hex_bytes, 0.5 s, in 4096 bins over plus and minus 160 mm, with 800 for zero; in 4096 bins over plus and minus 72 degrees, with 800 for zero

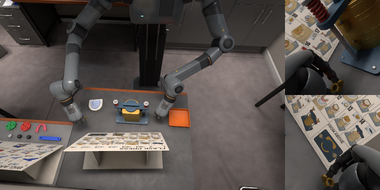R -340 856 338, 1 100 1, 45 0 -89, 6, tips 16 31 123, 25 60 125, 6 45 64, -14 42 56. L 99 885 377, 1 100 0, 55 -1 84, 6, tips 17 -29 123, 25 -59 125, 6 -45 64, -13 -42 57. Base. Camera 926, 0 86 50, 100 0 0

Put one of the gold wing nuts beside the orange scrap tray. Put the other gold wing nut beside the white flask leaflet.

7437DEA82800800800FFF80C80A8028008008008008008008008008007FA80693E804801801FFF800800800800800800800800800800800800800800800
